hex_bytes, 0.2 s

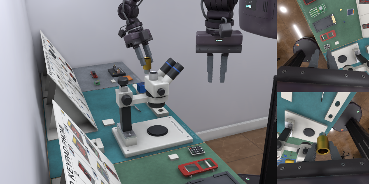R 17 351 1133, 31 91 -29, 67 1 74, 33. L 195 284 747, 1 100 0, -99 0 17, 20. Base. Camera 595, -2 39 92, 100 4 0

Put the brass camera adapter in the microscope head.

6356A375C800800800FFF800800800800800800D10800800800
